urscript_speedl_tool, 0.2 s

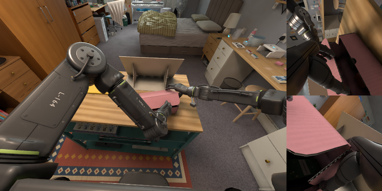R 183 498 455, -38 87 30, -69 -49 54, 72, tips 12 -2 103, 17 83 105, 4 82 105, -10 82 102, -23 81 89. L 88 469 314, -26 62 74, -93 2 -36, 73, tips 12 3 105, 18 -82 105, 4 -82 105, -10 -82 102, -23 -83 88. Base. Camera 1406, 0 75 66, 100 0 0

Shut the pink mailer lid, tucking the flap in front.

speedl(in_tool([0.000, 0.000, 0.000, 0.00, 0.00, 0.00]), a=5) # right
rq_move(23) # right
set_thumb([-0.005, 0.014, 0.002]) # right
set_index([0.000, 0.000, 0.000]) # right
set_middle([0.000, 0.000, 0.000]) # right
set_ring([0.000, 0.000, 0.000]) # right
set_little([0.000, 0.000, 0.000]) # right
speedl(in_tool([0.000, 0.000, 0.000, 0.00, 0.00, 0.00]), a=5) # left
rq_move(19) # left
set_thumb([0.000, 0.000, 0.000]) # left
set_index([0.000, 0.000, 0.000]) # left
set_middle([0.000, 0.000, 0.000]) # left
set_ring([0.000, 0.000, 0.000]) # left
set_little([0.000, 0.000, 0.000]) # left
set_base([0.000, 0.000, 0.00])
